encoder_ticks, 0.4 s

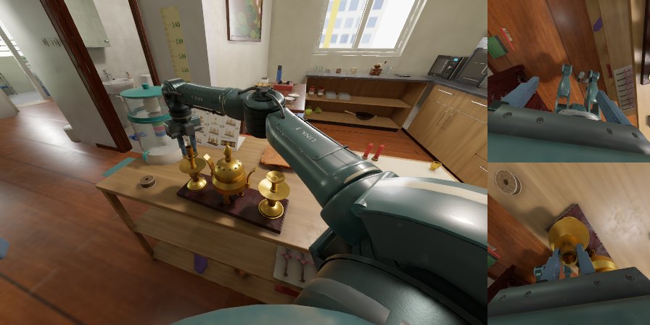R joints 99 16 -102 39 -77 91 15, 634 -201 200, 0 0 -100, 12 -99 0, 29. L joints 108 43 -65 118 -59 114 -95, 313 160 356, 0 0 -100, 0 -100 0, 110. Torso joints 335. Base. Head -37 36. Camera 97 -52 519, 65 -49 -59, -60 -80 0
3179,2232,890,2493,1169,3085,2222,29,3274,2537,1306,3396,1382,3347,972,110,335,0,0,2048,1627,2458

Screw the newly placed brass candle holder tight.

3166,2227,880,2481,1174,3074,2489,19,3273,2533,1304,3389,1379,3349,969,110,334,0,0,2048,1628,2458
